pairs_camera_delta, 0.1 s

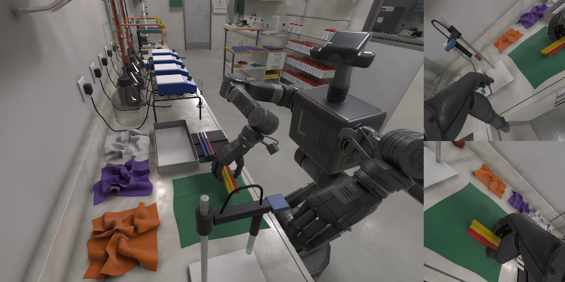R 55 122 685, -1 81 58, -96 14 -23, 33, tips 15 22 124, 20 70 125, 4 69 125, -13 68 122, -28 66 109. L 221 183 435, -2 82 58, 96 -14 23, 96, tips 15 12 123, 21 -106 124, 4 -106 125, -13 -107 122, -28 -104 102. Base. Camera 547, 2 -82 -57

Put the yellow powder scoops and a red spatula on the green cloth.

R: position x=+0 y=+19 z=-25 rotation rx=-0.4 ry=-0.1 rz=+0.1 grip=-15 thumb thumb_x=-1 thumb_y=+14 thumb_z=-3 index index_x=+1 index_y=-8 index_z=-2 middle middle_x=+0 middle_y=-4 middle_z=-1 ring ring_x=+0 ring_y=-3 ring_z=-1 little little_x=+0 little_y=+0 little_z=+0 | L: position x=+0 y=+0 z=+0 | base forward=+0 left=+0 turn_left=+0.0
